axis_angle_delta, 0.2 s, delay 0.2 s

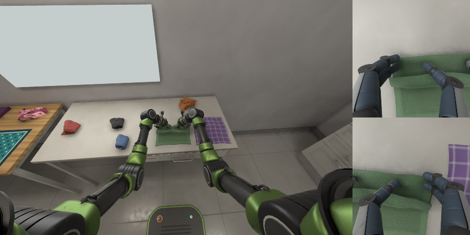R 693 -83 832, 39 0 -92, 17 -98 7, 48, tips 0 -33 145, 12 32 147, -12 32 147. L 694 73 833, 39 0 -92, -17 -98 -7, 48, tips 0 33 146, 12 -32 147, -12 -32 147. Base. Head -3 49. Camera 113 -4 1600, 66 -3 -75, -5 -100 0

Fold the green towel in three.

right position: -0.1 0.0 -0.7; rotation: 0.36 -0.87 -0.34 0.1; thumb: 0.0 0.0 0.0; index: 0.0 0.0 0.0; middle: 0.0 0.0 0.0
left position: -0.1 0.0 -0.7; rotation: 0.45 -0.62 -0.64 0.3; gripper: 4.8; thumb: 0.0 0.0 -0.1; index: 0.0 0.0 0.1; middle: 0.0 0.0 0.1
base: 0.0 0.0 0.0
head: -0.1 0.1
